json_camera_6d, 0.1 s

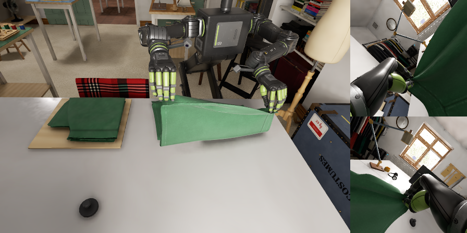R -15 -59 584, 7 98 16, 17 15 -97, 0, tips 18 34 123, 21 48 125, 4 45 124, -12 47 122, -27 49 109. L 375 -31 764, 12 98 17, -22 -14 96, 1, tips 16 -36 125, 22 -52 126, 5 -53 127, -13 -47 122, -28 -49 109. Base. Camera 618, 3 -75 -66
{"right": {"position": [-0.015, -0.059, 0.584], "rotation": [0.983, -0.097, 0.158, 0.172, 0.150, -0.974], "gripper": 0.000, "thumb": [0.018, 0.034, 0.123], "index": [0.021, 0.048, 0.125], "middle": [0.004, 0.045, 0.124], "ring": [-0.012, 0.047, 0.122], "little": [-0.027, 0.049, 0.109]}, "left": {"position": [0.375, -0.031, 0.764], "rotation": [-0.967, 0.150, -0.204, -0.225, -0.137, 0.965], "gripper": 0.001, "thumb": [0.016, -0.036, 0.125], "index": [0.022, -0.052, 0.126], "middle": [0.005, -0.053, 0.127], "ring": [-0.013, -0.047, 0.122], "little": [-0.028, -0.049, 0.109]}, "base": [0.000, 0.000, 0.000]}

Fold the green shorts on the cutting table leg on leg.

{"right": {"position": [-0.016, -0.059, 0.583], "rotation": [0.983, -0.097, 0.159, 0.172, 0.150, -0.974], "gripper": 0.000, "thumb": [0.020, 0.065, 0.108], "index": [0.018, 0.027, 0.115], "middle": [0.005, 0.037, 0.119], "ring": [-0.012, 0.047, 0.122], "little": [-0.028, 0.049, 0.109]}, "left": {"position": [0.376, -0.031, 0.764], "rotation": [-0.967, 0.150, -0.204, -0.225, -0.137, 0.965], "gripper": 0.000, "thumb": [0.020, -0.073, 0.105], "index": [0.018, -0.029, 0.115], "middle": [0.005, -0.040, 0.120], "ring": [-0.013, -0.047, 0.122], "little": [-0.028, -0.049, 0.109]}, "base": [0.000, 0.000, 0.000]}
